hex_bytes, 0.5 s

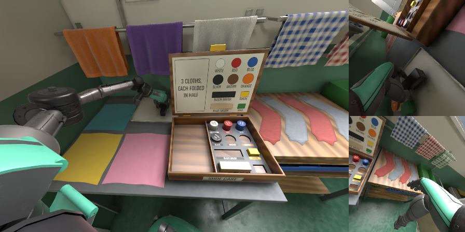R 490 153 60, 0 100 0, 43 0 90, 96, tips 15 -12 123, 21 106 124, 4 106 125, -13 107 122, -28 104 102. L -95 454 583, 8 95 30, -99 4 13, 14, tips 15 -28 124, 15 -69 125, 6 -44 64, -10 -41 58, -22 -41 53. Base. Head 26 35. Camera 492, -4 67 74, 100 6 0

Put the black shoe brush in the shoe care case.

80080080080080080000080080080080080080080080080080080080080080080095385057D80F7FB840FF68008008008008008008007F37F97F47F57F47FB7F27F1800800800800800
